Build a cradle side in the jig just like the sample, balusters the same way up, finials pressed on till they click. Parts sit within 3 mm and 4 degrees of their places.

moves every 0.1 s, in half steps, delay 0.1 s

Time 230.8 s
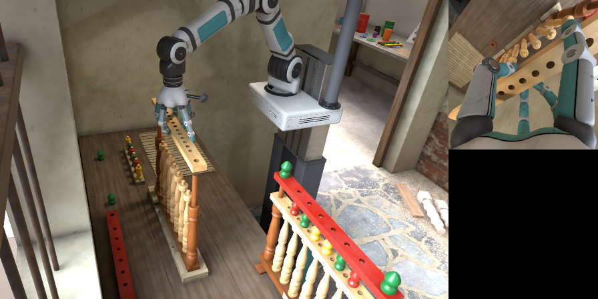C532 R473638506502600501408502461038t500471646i592468643m514522646r487522645l409468644e539545577

hold
R501498503
Rm502470486r497473488
hold
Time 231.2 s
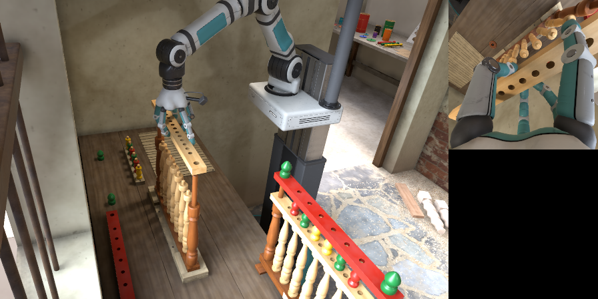C532 R473640507502600501408502461038t500471646i592468643m514522646r487522645l409468644e539545576

hold
Rm503470486r496472488
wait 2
R501498503m504470486r495472488
R501500503499500502500
R501504503
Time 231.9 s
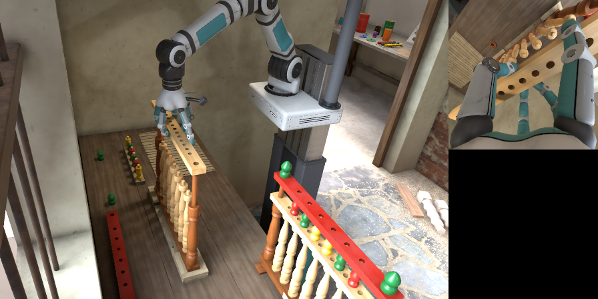C532 R473640506502600501408502461038t500471646i592467643m514522646r486522645l409468644e539546576

R501508503499502502500
R501510503499502502500
R503510504m505470486r494472488
R503510504
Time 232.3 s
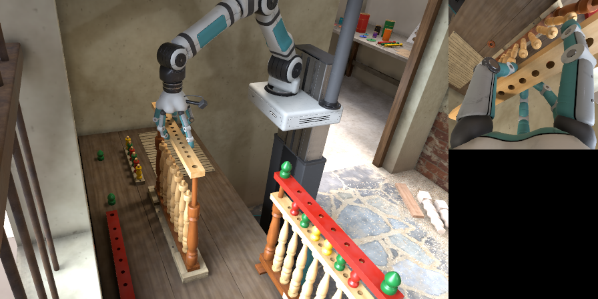C532 R472643506501600500407501462038t500471646i592467643m514522646r486522645l409468644e539546576

R501510503
R501510503
R503510504
R502508505
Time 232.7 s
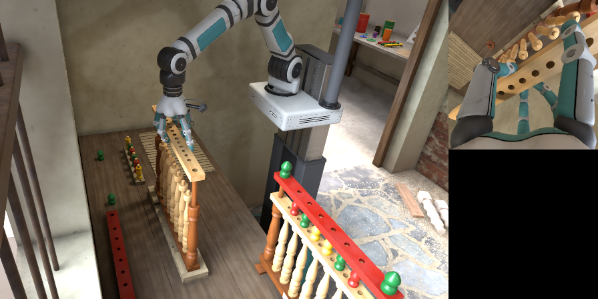C532 R473646506501600500407501462038t500471646i592467643m514522646r486522645l409468644e538546575

R501504503
R501500503
hold
hold
hold
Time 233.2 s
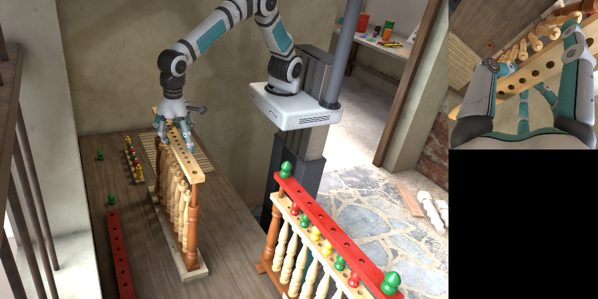C532 R473647506501600500407501462038t500471646i592467643m514522646r486522645l409468644e538547575

hold
R500504504
R500514504
R503528504
R503540504
R503548504
